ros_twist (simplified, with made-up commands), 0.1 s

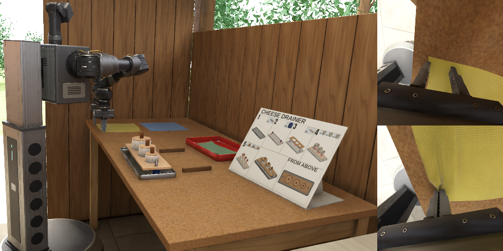R 356 22 13, 0 0 -100, 90 -44 0, 2. L 454 207 13, 0 0 -100, 89 -45 0, 42. Base. Camera -839 -1636 458, 75 63 -19, 65 -76 6

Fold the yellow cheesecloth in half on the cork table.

right_twist: {linear: {x: 0.000, y: 0.000, z: 0.000}, angular: {x: 0.00, y: 0.00, z: 0.00}}
right_gripper: {position: 0.000}
left_twist: {linear: {x: 0.000, y: 0.000, z: 0.000}, angular: {x: 0.00, y: 0.00, z: 0.00}}
left_gripper: {position: 0.042}
cmd_vel: {linear: {x: 0.000, y: 0.000}, angular: {z: 0.00}}
